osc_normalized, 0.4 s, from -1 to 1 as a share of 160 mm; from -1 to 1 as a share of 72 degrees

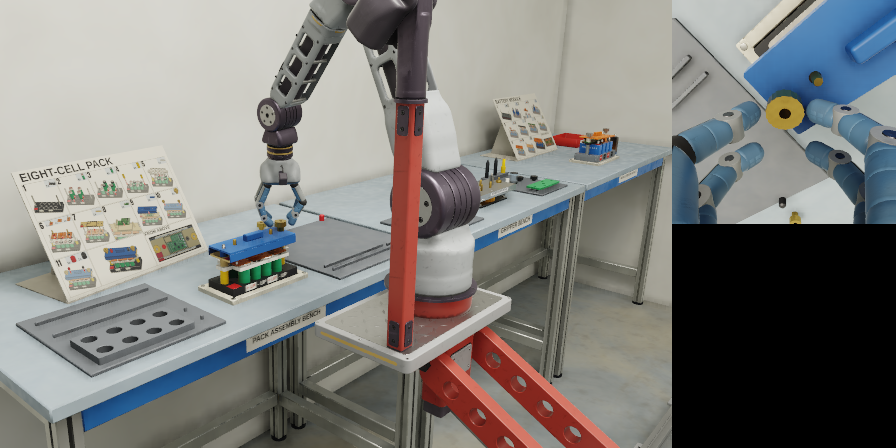R 715 -37 996, 8 -6 -99, 61 80 0, 33, tips 18 -24 146, 18 25 147, -18 25 146, -18 -25 146. Base. Camera -374 989 1430, 64 -72 -29, -74 -67 1

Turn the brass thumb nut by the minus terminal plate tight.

[0.020, 0.086, -0.002, -0.001, 0.001, 0.628, 0.47, 0.000, 0.000, 0.000, 0.000, 0.000, 0.000, 0.000, 0.000, 0.000, 0.000, 0.000, 0.000, 0.000, 0.000, 0.000]
